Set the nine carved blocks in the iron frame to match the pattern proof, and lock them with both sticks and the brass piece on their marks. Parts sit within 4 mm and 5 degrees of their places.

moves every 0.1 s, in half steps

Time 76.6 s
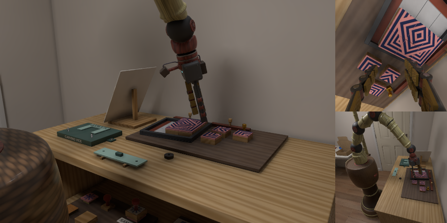C514 R529557470524596517486486598061e466418399

R551496481493462502500
R549496481493464502500
R549496483494464500500
R549498481492464500500
R550498483492464498500
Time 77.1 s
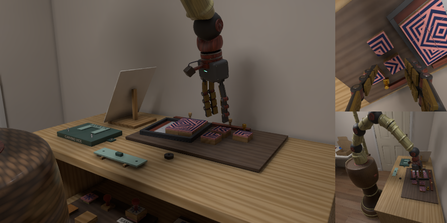C514 R543557465515597517454492588061e476422396

R549500483492464498500
R549502483494464498500
R549500483494464498500
R547504482492466498500
R544506485492468498500
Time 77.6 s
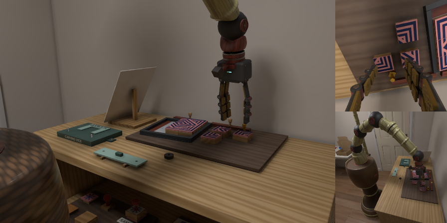C514 R555558462511598516429497570061e484428395

R532512490494476498500
R516514494499486498500
R503510497
hold
hold
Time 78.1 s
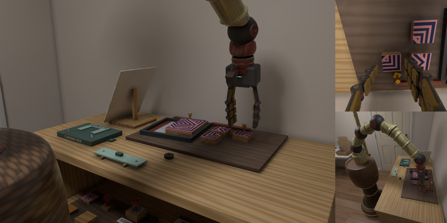C514 R561562460510598514419500559061e488432396

hold
hold
R500518500500498500500
R499536502
R499538502
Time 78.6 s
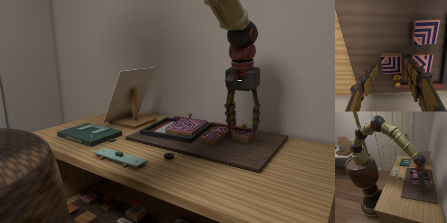C514 R561566461510599514419500558061e489435397

R502522501500500500483
R500508500
hold
hold
hold
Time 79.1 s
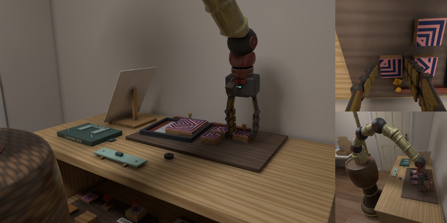C514 R561569461510599514419500558061e490437398

hold
hold
hold
hold
hold
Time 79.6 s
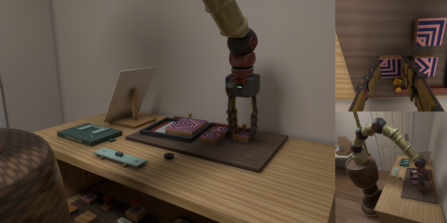C514 R561569461510599514419500558049e490437398

hold
R499496498500500500494
R497496497
hold
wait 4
R498470499
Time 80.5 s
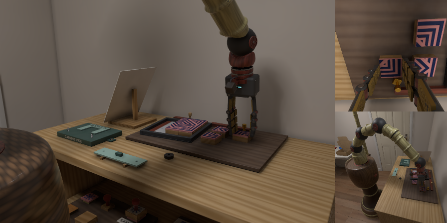C514 R561569461510599514419500558049e490437398

R490446506
R463438527500498500500
R432452549500496500500
R418464564500494500500
R412476569500494500500
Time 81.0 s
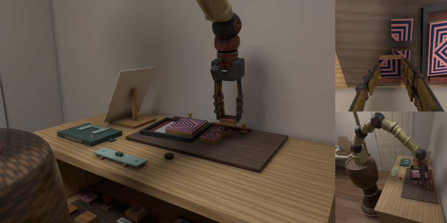C514 R549557471510598514417500556049e481429400

R412486569500494500500
R413490567
R413492567501496502500
R413496565501494502500
R413500565502494501500
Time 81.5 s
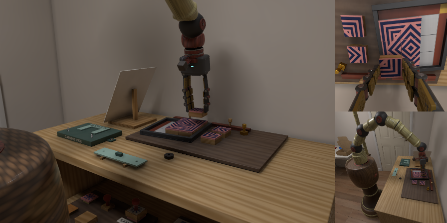C514 R525556490509599514415500552049e469427409

R413502565502494501500
R415506565
R423510559502496501500
R445518541500496500500
R469518520
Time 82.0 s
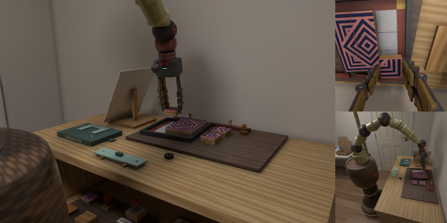C514 R505559506509599514413501549049e459431418

R488512505
hold
hold
hold
hold
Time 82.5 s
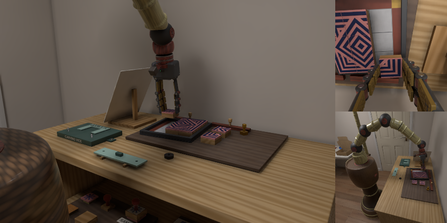C514 R503561507509599515413500548049e458433420

R499502496
R501504496502498501500
R501506496
R501504496
R499506496
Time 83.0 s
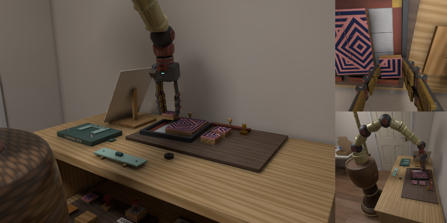C514 R503563507508598516412500548049e459433420

R499506496
R499506496
R499506496
R501506498
R501506498
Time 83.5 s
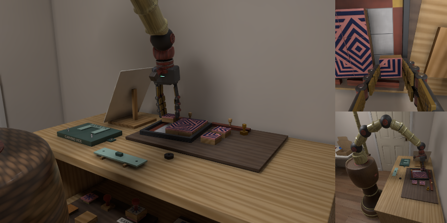C514 R503566507508598515412500548049e459435421

R501506498
R500504500500500500500
R500504500
R500502500500500500510
R501500498500500500505
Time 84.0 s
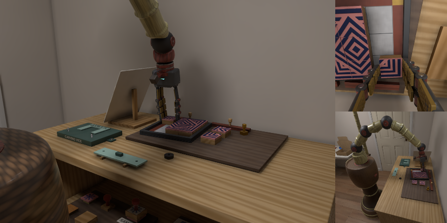C514 R503568508508599515412500548049e460437422

hold
hold
hold
hold
hold
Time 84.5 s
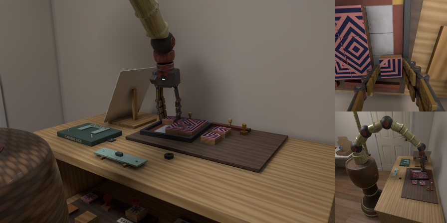C514 R504568508508599515412500548054e460437422

R499492498498502493500
R497488497494502486500
R494488498490504483500
R496490499490504483500
R501492496
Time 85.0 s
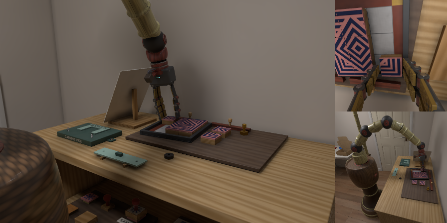C514 R503567508520598509414513549054e455437424

R508494492
R511496489500500500500
R511496491
R508496492
R508496492
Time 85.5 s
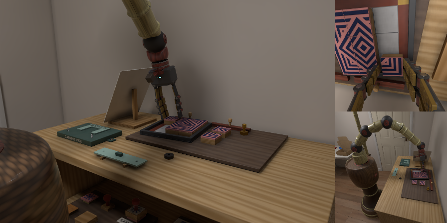C514 R505567507521597508414514549054e456437423

R508496492
R508496492
R508496492
R506496493
R501496498
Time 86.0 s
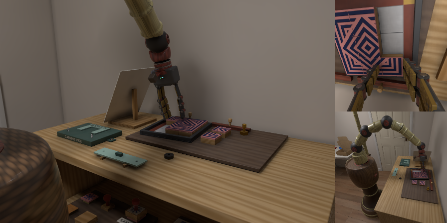C514 R507567505521597508414514549054e457437423

R496496501
R494496500
hold
hold
hold
hold
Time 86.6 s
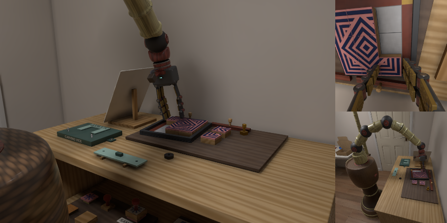C514 R507567506521597508414514549054e457437423

R502476494500500500507
R507458490
R529452471501502502500
R552464448503504505500
R570474437505506505500
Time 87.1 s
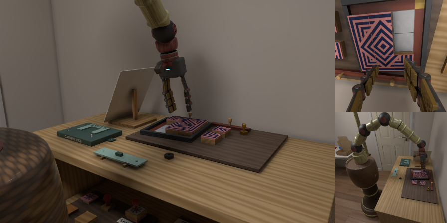C514 R514558499519598509415512551060e459431417

R573484433504506507500
R573490433504504507500
R571494433502504507500
R571496433503506505500
R570500435505506505500
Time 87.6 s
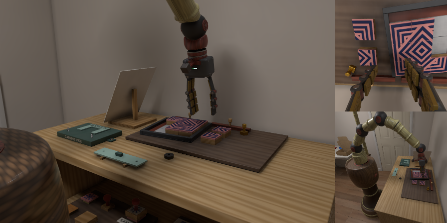C514 R532557483514598512417505555061e471427407

R566504435505504505500
R560508442503504505500
R540514461501504502500
R520516481
R506510493500500500500
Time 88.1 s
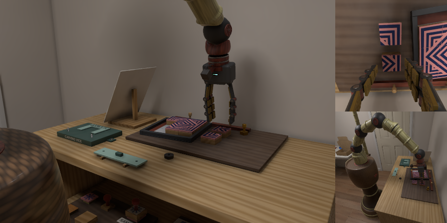C514 R545561471510599514418500558061e479429401

hold
hold
hold
R500516500500502500500
R501536502
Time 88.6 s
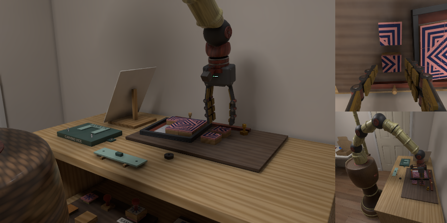C514 R545564471510599514419500558061e480431402

R501538502
R502522501500500500483
R499508498
hold
R499496498
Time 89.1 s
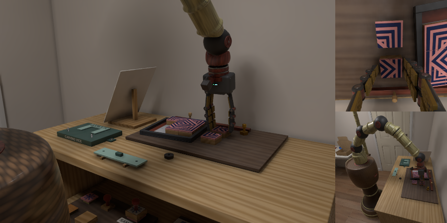C514 R546569472510599514419500558055e481435404

hold
hold
hold
hold
R501498498502500501494
hold
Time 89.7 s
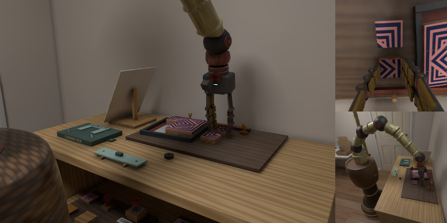C514 R546569472510599514419500558049e482435404

hold
R499476498
R494454500
R470438512501498498500
R439444524498496499500
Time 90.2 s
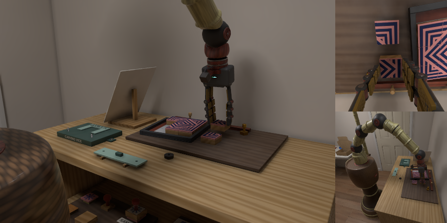C514 R543562474510598515418500558049e478430402

R419458535498494499500
R409474541499494502500
R409486543501492502500
R409492543501492502500
R409496541502494501500
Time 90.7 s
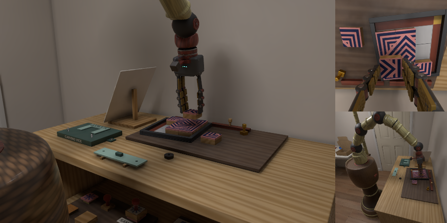C514 R520556485509599515415500553049e465423406

R409500541500494500500
R412506540500494500500
R421510536501494502500
R446518522501496502500
R473520509
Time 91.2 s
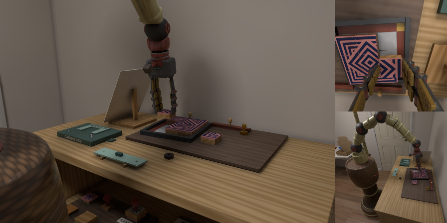C514 R499558495509599515413500549049e455424412

R492514500502498501500
R499502498
R499494498500500500500
R499494498
hold
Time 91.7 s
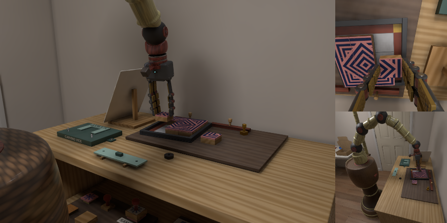C514 R497561496508599515412500548049e455425413

hold
hold
R501496496
R503496497
R501496496
hold
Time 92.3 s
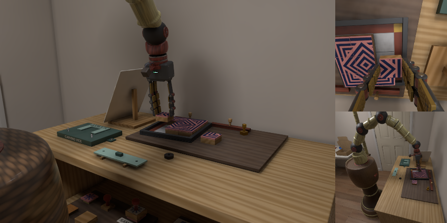C514 R498561495508599515412500548049e455425413

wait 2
R501498498
R499502498
R499506498
R499506498
R499504498
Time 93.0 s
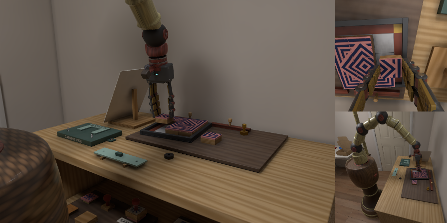C514 R497563496508599515412500548049e456426414

R499504498
R499506498
R501506498
R501504498
R501504496
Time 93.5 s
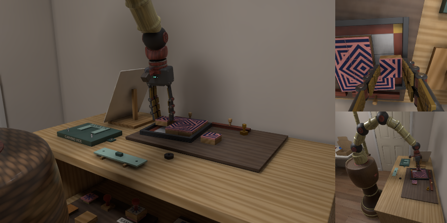C514 R497565496508599515412500548049e456427415

R501506498
R501506498
R500506500
R502504501
R501502498500498500510
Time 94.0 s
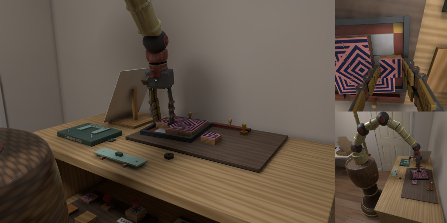C514 R498568496508599515412500548049e457429416

R501498498500498500505
hold
hold
hold
hold
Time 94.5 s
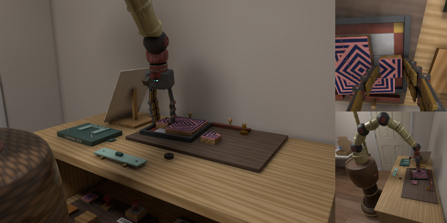C514 R498568497508599515412500547054e457430416

hold
hold
R499494498499502496500
R499492498494502490500
R494490498492504485500
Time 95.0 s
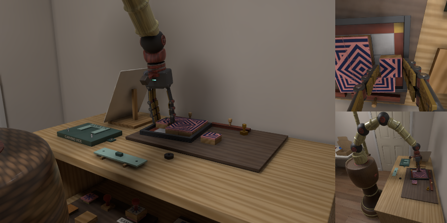C514 R497568496512598513412504548054e455429417

R494490498492504483500
R499492498494502486500
R505494495
R510496493
R511496491
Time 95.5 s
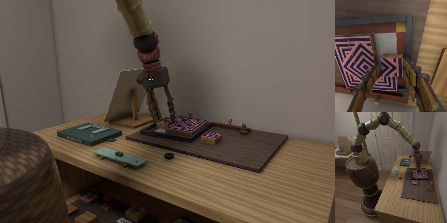C514 R498567496521597508414514549054e452430418

R509496490
R509496490
R508496492
R508496492
R508498494
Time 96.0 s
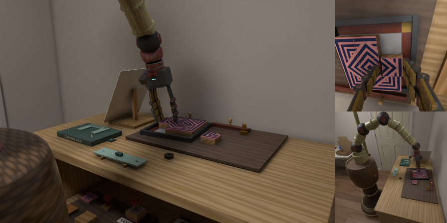C514 R501567495521597508414514549054e453429417

R508498494
R504496495
R496494499
R494496500
hold
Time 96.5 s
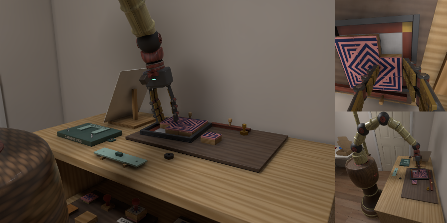C514 R501567495521597508414514549054e454429417

hold
hold
R499474498500500500507
R502454492
R523444471501502502500
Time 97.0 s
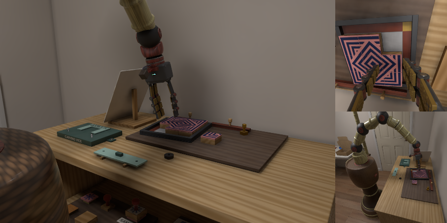C514 R501561494521598508414514549054e453427416

R544454446503504505500
R559466429505506505500
R563480424504506507500
R563490424502506507500
R563494424503506505500
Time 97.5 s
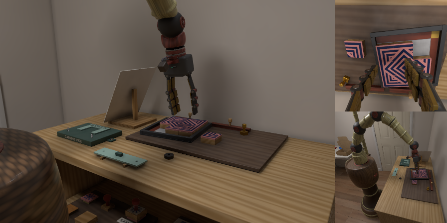C514 R517555475515598511416507554061e461419403

R563498422505504505500
R563504422504504507500
R560508428503506505500
R553514436503506505500
R535520456
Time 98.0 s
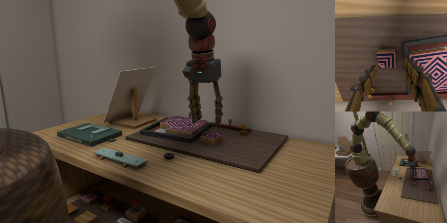C514 R533558457510598514418500558061e471418393

R519522478
R504514493500502500500
hold
hold
hold
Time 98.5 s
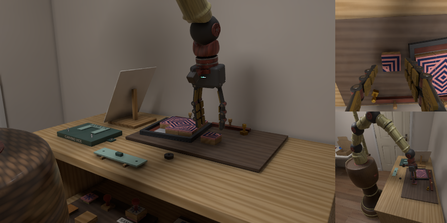C514 R534561456510599514419500559061e474420393

hold
hold
hold
R498498499
hold
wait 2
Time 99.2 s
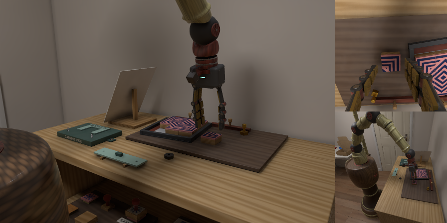C514 R534561456510599514419500559061e473420393

R502516499500498500500
R504536501
R504538499
R504522501500500500483
R501506498
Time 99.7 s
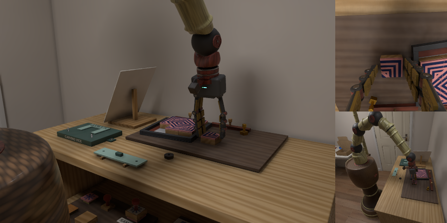C514 R535569457509599513418500558061e476425396

R499498498
R499496498
hold
hold
hold
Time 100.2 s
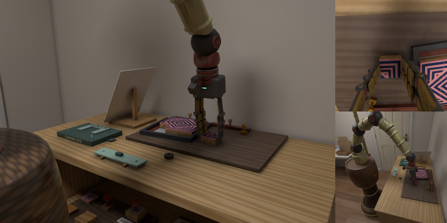C514 R535569457510599514418500558049e476425396

hold
hold
R499474498502500501494
R496452501
R473440515501498498500
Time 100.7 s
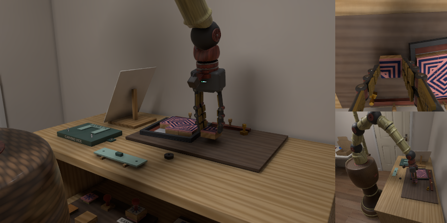C514 R534563457510598515418499558049e475422394

R446448530498494499500
R427460546500494500500
R419476552500494500500
R417488551499494502500
R417492551499492502500
